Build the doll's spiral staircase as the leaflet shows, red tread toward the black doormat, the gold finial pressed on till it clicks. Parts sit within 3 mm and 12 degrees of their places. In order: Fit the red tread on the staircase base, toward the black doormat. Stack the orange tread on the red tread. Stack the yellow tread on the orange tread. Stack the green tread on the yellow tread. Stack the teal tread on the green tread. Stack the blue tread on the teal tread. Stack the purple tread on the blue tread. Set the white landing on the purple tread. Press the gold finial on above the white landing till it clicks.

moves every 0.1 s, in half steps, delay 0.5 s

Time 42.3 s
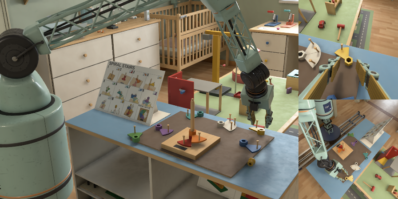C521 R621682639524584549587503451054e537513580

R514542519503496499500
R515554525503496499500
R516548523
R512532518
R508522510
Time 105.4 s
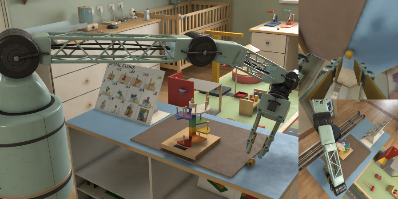C521 R600692585452569446584519449039e540583594

hold
R500500500500500500461
hold
hold
hold
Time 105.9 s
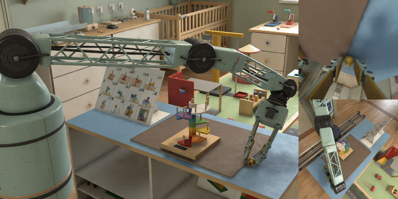C521 R599697584451569447583519448039e540587593

hold
hold
hold
hold
R500490500501498498500
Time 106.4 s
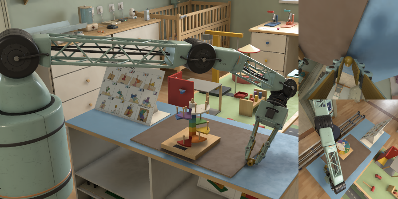C521 R599697584451569447583519448028e540587593

R500480500501496496500
R503472502502492490500
R505470503504490483500
R503466507508488479500
R500466507512488476500
R500462510514488476500
R499460509518490474500
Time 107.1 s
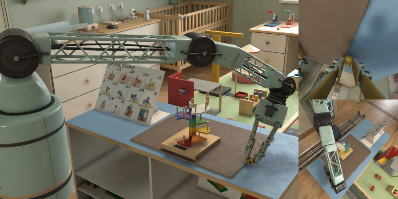C521 R599693584456571445586515451028e540576595

R495456511520490475500
R490452510523490474500
R486450513523492474500
R479444512524494475500
R476442513528494478500
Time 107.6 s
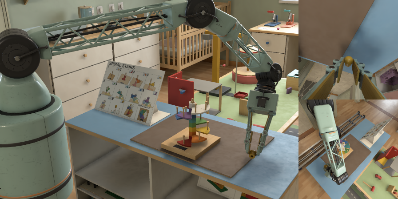C521 R599684586479583449592500462028e537537598

R471436514529496479500
R465432515531496480500
R460428516531498480500
R455428515531498483500
R451428517533498484500
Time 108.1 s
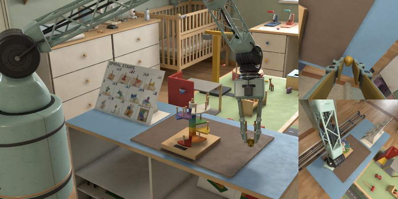C521 R595672589502593464594486468028e527499594

R447428520533500484500
R445430520535500485500
R440434524535500488500
R433442527535500488500
R417458532537500489500
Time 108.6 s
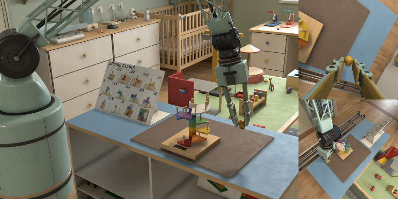C521 R583654594522597491591476466028e511468583

R421462540538500490500
R418468548541498494500
R421480555541498497500
R423494559540496501500
R427512566541496504500
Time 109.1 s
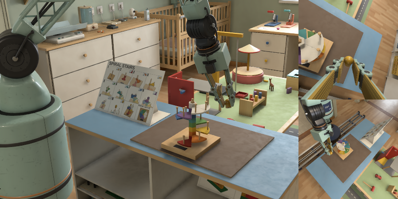C521 R568635601537591519587474457028e496447572

R431528569540496509500
R446538560533496508500
R464538545526494508500
R483526525
hold
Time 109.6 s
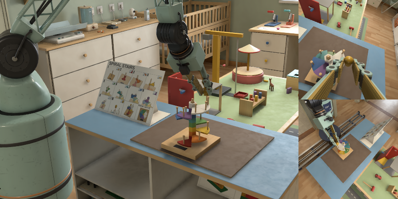C521 R544630616540578549585488449028e495446570

R503506499502498501500
hold
hold
hold
hold
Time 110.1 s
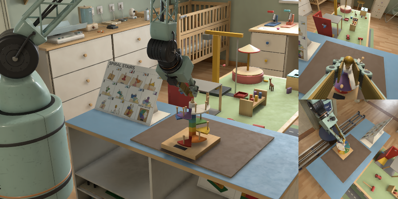C521 R537636624535571561587499450028e506457573

R503502499
hold
hold
hold
R500508500
R500518500
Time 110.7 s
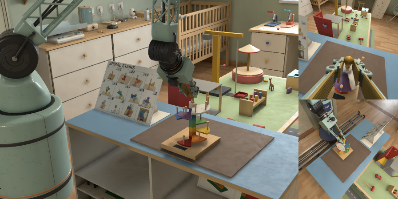C521 R538636624535571561587499451028e506458572

R502520501
R500518500
R498514499
R500516500
R500512500
R500510500
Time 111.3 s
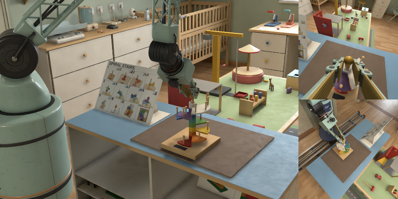C521 R538639624535571561587499451028e509461573

R500514500
R502514501
hold
hold
R500506500
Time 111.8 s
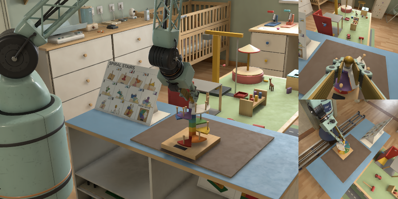C521 R538641624536570562587499450028e511464573

R500498500
R500496500
hold
hold
R500500500
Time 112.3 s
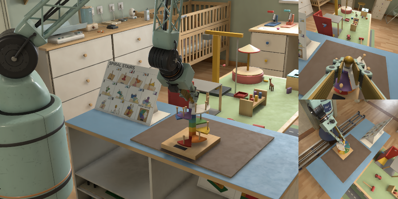C521 R538641624536570562587500451028e512464573

R500502500500500500526
hold
hold
hold
hold
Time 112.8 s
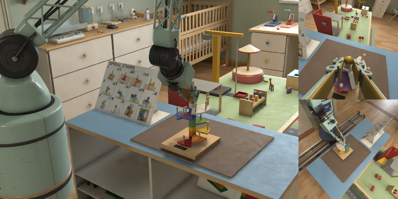C521 R538641624535571561587500450028e510463573

hold
R498498499500500500509
R492484487
R485464475500500500524
R480442462
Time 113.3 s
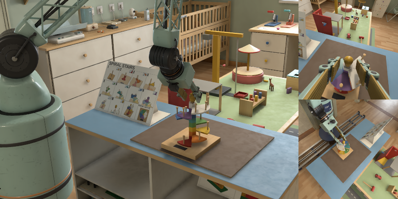C521 R538641624535571561587500451055e511463573

R478428458500500500517
R476418457
R477418462
R482432470
R486450478
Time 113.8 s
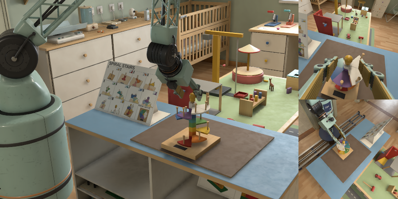C521 R535635620535571561587499450087e506456568

R492474490
hold
hold
hold
hold
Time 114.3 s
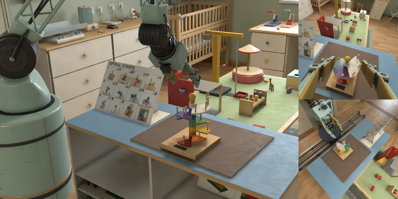C521 R530616610536571560587499450090e489438557

hold
hold
hold
hold
hold
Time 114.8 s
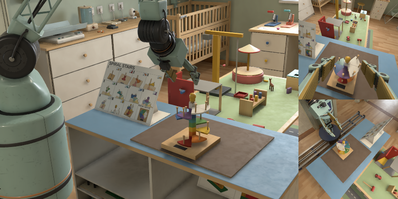C521 R530615610535571561587499450090e488437557

hold
hold
hold
hold
hold
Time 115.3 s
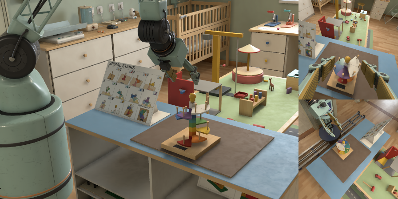C521 R530615610535571561587499450090e488437557

hold
hold
hold
hold
hold
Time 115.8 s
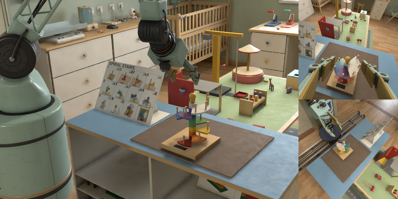C521 R530615610535571561587499450090e488437557

done
